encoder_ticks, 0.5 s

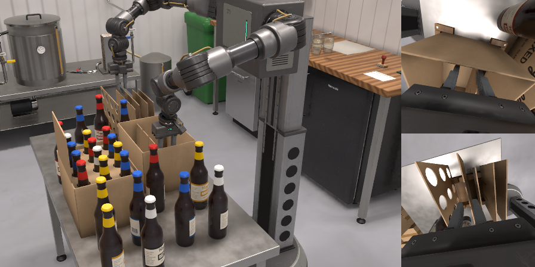R joints 97 62 -124 94 -62 1 29, 465 -509 242, 0 0 -100, -100 -4 0, 22. L joints 81 11 -115 98 -56 -12 86, 453 57 172, 1 -14 -99, 100 5 0, 39. Torso joints 894. Base. Camera 980 1502 988, -38 -81 -44, -91 42 0
3148,2755,641,3113,1341,2064,2373,22,2972,2178,737,3159,1413,1916,3030,39,894,0,0,2048

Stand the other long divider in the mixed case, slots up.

3037,2721,643,3044,1436,2046,2350,22,2972,2178,737,3160,1413,1915,3030,39,894,0,0,2048
